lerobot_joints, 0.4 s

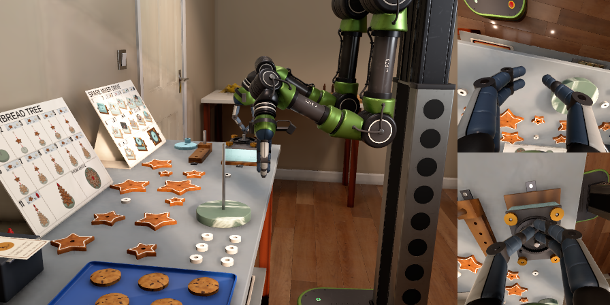R joints -13 -5 126 -13 -84 -163, 463 -161 964, -1 -1 -100, -99 13 1, 0, tips 0 -7 145, 12 8 147, -12 9 147. L joints 6 -5 123 -42 -107 -113, 404 325 942, 0 0 -100, 1 100 0, 27, tips 0 22 146, 12 -21 146, -12 -21 146. Torso joints 678. Base. Camera 445 1555 1302, 4 -97 -25, -100 -5 1
{"right_j1.pos": -12.7, "right_j2.pos": -4.6, "right_j3.pos": 125.8, "right_j4.pos": -13.3, "right_j5.pos": -83.5, "right_j6.pos": -162.8, "right_grip.pos": 0, "right_thumb_x.pos": 0.0, "right_thumb_y.pos": -7.1, "right_thumb_z.pos": 145.3, "right_index_x.pos": 11.5, "right_index_y.pos": 8.3, "right_index_z.pos": 146.7, "right_middle_x.pos": -11.5, "right_middle_y.pos": 8.5, "right_middle_z.pos": 146.7, "left_j1.pos": 5.7, "left_j2.pos": -5.5, "left_j3.pos": 122.7, "left_j4.pos": -42.0, "left_j5.pos": -106.6, "left_j6.pos": -112.8, "left_grip.pos": 21, "left_thumb_x.pos": 0.0, "left_thumb_y.pos": 22.5, "left_thumb_z.pos": 145.7, "left_index_x.pos": 11.5, "left_index_y.pos": -21.3, "left_index_z.pos": 146.5, "left_middle_x.pos": -11.5, "left_middle_y.pos": -21.4, "left_middle_z.pos": 146.2, "t1.pos": 677.9, "forward.pos": 0.0, "left.pos": 0.0, "turn_left.pos": 0.0}

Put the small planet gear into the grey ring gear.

{"right_j1.pos": -13.6, "right_j2.pos": -5.1, "right_j3.pos": 124.2, "right_j4.pos": -12.8, "right_j5.pos": -81.0, "right_j6.pos": -162.5, "right_grip.pos": 0, "right_thumb_x.pos": 0.0, "right_thumb_y.pos": -1.8, "right_thumb_z.pos": 143.2, "right_index_x.pos": 11.5, "right_index_y.pos": 4.8, "right_index_z.pos": 145.4, "right_middle_x.pos": -11.5, "right_middle_y.pos": 4.2, "right_middle_z.pos": 144.7, "left_j1.pos": 5.7, "left_j2.pos": -5.5, "left_j3.pos": 122.7, "left_j4.pos": -42.0, "left_j5.pos": -106.6, "left_j6.pos": -112.8, "left_grip.pos": 21, "left_thumb_x.pos": 0.0, "left_thumb_y.pos": 22.5, "left_thumb_z.pos": 145.5, "left_index_x.pos": 11.5, "left_index_y.pos": -21.5, "left_index_z.pos": 146.7, "left_middle_x.pos": -11.5, "left_middle_y.pos": -21.1, "left_middle_z.pos": 146.4, "t1.pos": 677.9, "forward.pos": -0.1, "left.pos": -0.1, "turn_left.pos": 0.0}
